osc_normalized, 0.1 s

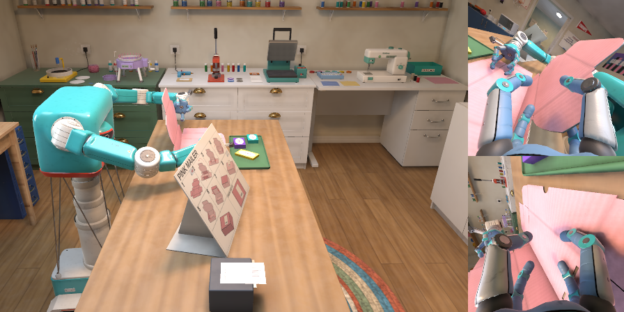R 588 -48 36, -10 88 -47, -66 -42 -63, 60, tips 0 -36 123, 37 0 123, 0 37 123, -37 0 123. L 457 167 142, -5 -100 1, -18 2 98, 60, tips 0 37 123, 36 0 123, 0 -36 123, -36 0 123. Base. Camera 529 -1668 773, 10 90 -43, 99 -11 1

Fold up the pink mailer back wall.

[0.000, 0.000, 0.000, 0.000, 0.000, 0.000, -0.32, 0.000, 0.000, 0.000, 0.000, 0.000, 0.000, 0.000, 0.000, 0.000, 0.000, 0.000, 0.000, 0.083, -0.045, -0.030, -0.004, 0.142, 0.054, 0.05, 0.000, 0.000, 0.000, 0.000, 0.000, 0.000, 0.000, 0.000, 0.000, 0.000, 0.000, 0.000, 0.000, 0.000, 0.000]
